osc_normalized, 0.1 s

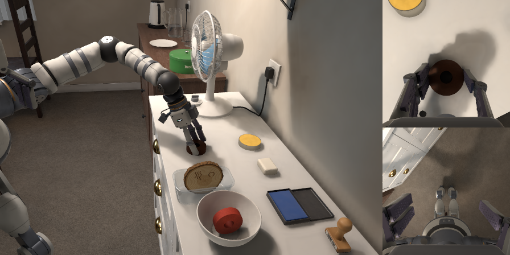R 343 4 1091, 0 0 -100, 0 -100 0, 120. L 503 498 824, 41 16 -90, 35 -94 0, 65. Camera 889 -194 1371, -44 73 -52, 84 54 5

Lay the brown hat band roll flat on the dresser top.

[0.000, 0.000, 0.000, 0.000, 0.000, 0.000, -1.00, 0.000, 0.000, 0.000, 0.000, 0.000, 0.000, -0.49]
